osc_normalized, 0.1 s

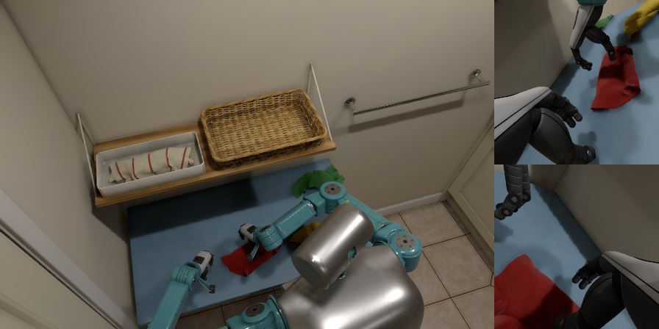R 446 115 69, 0 0 -100, 99 17 0, 57, tips 15 11 124, 22 83 125, 4 83 125. L 409 305 87, 0 -2 -100, -79 61 -2, 44, tips 15 -18 124, 21 -76 125, 4 -76 125. Base. Camera -146 358 1386, 56 -24 -79, -43 -90 -3

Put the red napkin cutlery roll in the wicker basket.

[0.005, 0.008, -0.014, -0.003, 0.006, -0.021, -0.19, 0.000, 0.000, 0.000, 0.000, 0.000, 0.000, 0.000, 0.000, 0.000, 0.010, 0.010, 0.000, 0.003, 0.002, 0.031, 0.09, 0.000, 0.000, 0.000, 0.000, 0.000, 0.000, 0.000, 0.000, 0.000, 0.000, 0.000, 0.000]
